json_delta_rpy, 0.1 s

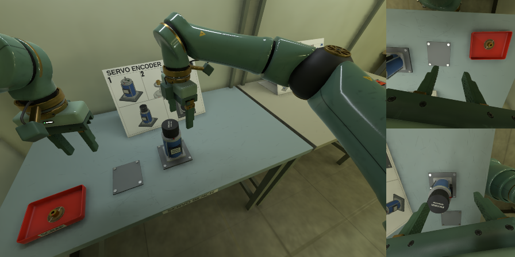R 520 -47 1069, -1 0 -100, -92 -40 1, 90. L 445 216 1063, 0 0 -100, -1 100 0, 48. Base. Camera 156 -16 1356, 71 -14 -69, -19 -98 0

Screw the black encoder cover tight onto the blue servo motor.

{"right": {"position": {"x": -7.6, "y": -9.8, "z": 3.7}}}
